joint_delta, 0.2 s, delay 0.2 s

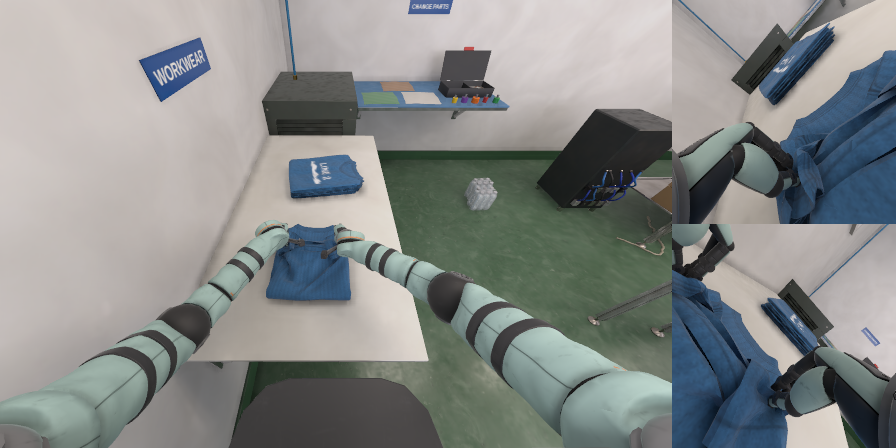R joints 53 8 -60 46 14 -45 78, 611 -9 46, 24 4 -97, 96 14 24, 0, tips 12 30 105, 18 42 105, 3 42 106. L joints 38 15 -27 60 17 -60 60, 610 182 46, 10 2 -99, -98 -14 -11, 1, tips 12 -26 105, 18 -39 104, 3 -40 105. Torso joints 357. Base. Head 0 45. Camera 91 0 689, 69 0 -73, 0 -100 0

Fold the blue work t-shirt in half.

R500500500500500501500523t500488500i500520501m501516500 L500500500500500500500524t501509500i500478502m500478500 E500499
